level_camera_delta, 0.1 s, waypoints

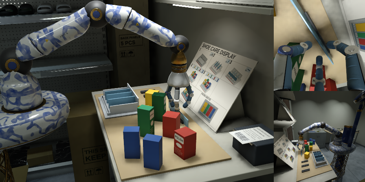R 152 461 1040, 0 100 -1, 70 0 -71, 40, tips 0 -28 147, 24 14 146, -24 14 146. Base. Camera 1388, -1 35 94, 100 4 0

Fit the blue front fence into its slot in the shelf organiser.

R500510500500500499490t500506500i496498500m504498500 B500500500
